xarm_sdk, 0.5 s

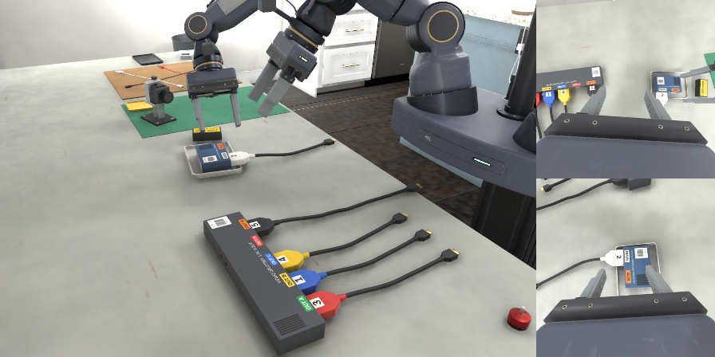R 559 -356 88, 13 58 -80, 96 -28 -5, 72. L 581 -153 208, 52 -19 -83, -35 -94 0, 70. Camera 1000 504 488, -48 -72 -49, -84 55 1
right.set_servo_cartesian([559.2, -356.4, 87.7, -176.7, -36.4, 71.7])
right.set_gripper_position(554)
left.set_servo_cartesian([581.0, -152.6, 207.7, 179.9, -33.8, -20.3])
left.set_gripper_position(540)

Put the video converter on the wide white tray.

right.set_servo_cartesian([526.4, -344.9, 133.6, -176.6, -36.5, 71.8])
right.set_gripper_position(771)
left.set_servo_cartesian([580.8, -152.5, 207.8, 179.9, -33.8, -20.3])
